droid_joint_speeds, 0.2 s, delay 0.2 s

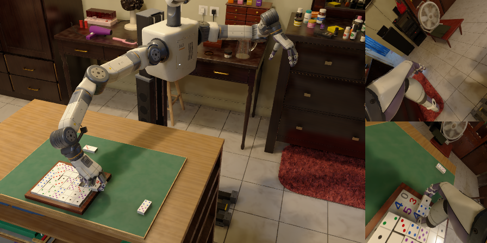R joints 19 92 -49 35 -34 72 94, 286 -804 871, -16 -3 -99, 94 31 -16, 68, tips 15 5 124, 24 88 125, 6 88 125, -10 41 61, -22 40 55. L joints 83 46 -53 107 63 -101 49, 570 215 1109, 0 0 -100, -100 0 0, 96, tips 15 12 123, 21 -106 124, 4 -106 125, -13 -107 122, -28 -104 102. Torso joints 650. Base. Camera 1151 -1399 1814, -50 67 -55, 80 60 2

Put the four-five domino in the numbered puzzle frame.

[-0.02, 0.00, -0.05, -0.06, 0.08, 0.03, -0.06, 0.29, 0.000, 0.000, 0.000, 0.000, 0.000, 0.000, 0.000, 0.000, 0.000, 0.000, 0.000, 0.009, -0.002, 0.004, 0.008, 0.00, 0.00, 0.00, 0.01, 0.00, -0.01, 0.01, 0.00, 0.000, 0.000, 0.000, 0.000, 0.000, 0.000, 0.000, 0.000, 0.000, 0.000, 0.000, 0.000, 0.000, 0.000, 0.000, 0.000, 0.000, 0.000, 0.00]
